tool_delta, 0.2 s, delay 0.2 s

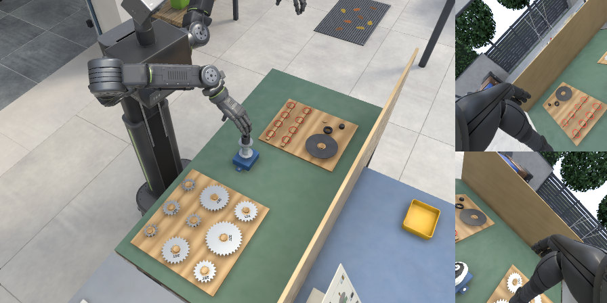R -10 913 850, 0 100 0, 87 0 -50, 81, tips 13 -10 103, 18 89 104, 3 90 105, -11 90 102, -24 88 86. L 195 748 1283, 0 100 0, -74 0 67, 81, tips 13 10 103, 18 -89 104, 3 -90 105, -11 -90 102, -24 -88 86. Base. Camera 1259, -3 78 63, 100 4 0

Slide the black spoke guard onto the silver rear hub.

R438499593500501481500t500500500 L500500500500500500500 B500500500
